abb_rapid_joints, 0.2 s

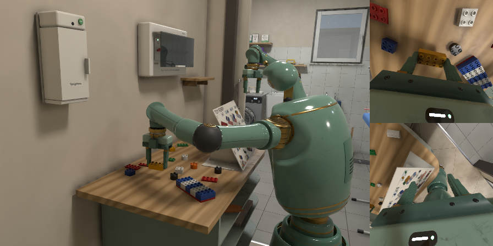R joints 164 50 -103 98 -112 151 19, 433 -270 1140, -1 1 -100, -49 -87 0, 77. L joints 118 73 -92 96 -127 120 -95, 523 450 881, 1 1 -100, -97 -23 -1, 62. Torso joints 156. Base. Camera -188 1291 1276, 56 -81 -20, -82 -57 2
T_ROB_R: MoveAbsJ [164.0,49.8,-103.1,97.9,-111.7,151.5,19.3], vmax, fine, tool0;
T_ROB_R: g_MoveTo 77.3;
T_ROB_L: MoveAbsJ [118.4,73.3,-92.4,95.9,-127.4,119.6,-94.6], vmax, fine, tool0;
T_ROB_L: g_MoveTo 62.3;
Set_torso [156.5];
Set_base [0.0,0.0,0.0];

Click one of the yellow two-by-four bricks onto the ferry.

T_ROB_L: MoveAbsJ [120.1,81.0,-90.7,105.4,-129.3,124.7,-84.1], vmax, fine, tool0;
T_ROB_L: g_MoveTo 52.6;
Set_base [0.1,-0.1,0.0];
